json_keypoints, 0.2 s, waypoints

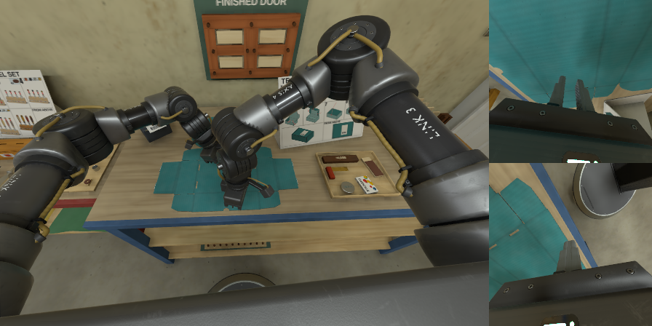R 380 -14 94, -4 0 -100, -94 33 4, 0. L 569 19 68, -2 -39 -92, 91 -39 14, 20. Base. Camera 126 -8 619, 62 -6 -78, -9 -100 0
{"right": {"points": [384.8, -14.4, 213.4, 389.8, -17.3, 93.2, 370.9, -10.6, 93.9]}, "left": {"points": [571.6, 65.4, 179.0, 587.2, 10.8, 71.3, 550.3, 26.6, 65.6]}, "base": [0.0, 0.0, 0.000]}

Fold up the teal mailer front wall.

{"right": {"points": [383.5, -8.8, 184.3, 389.0, -10.1, 64.0, 369.2, -5.4, 64.8]}, "left": {"points": [573.2, 68.0, 153.2, 590.9, 16.2, 44.5, 550.6, 19.7, 43.8]}}
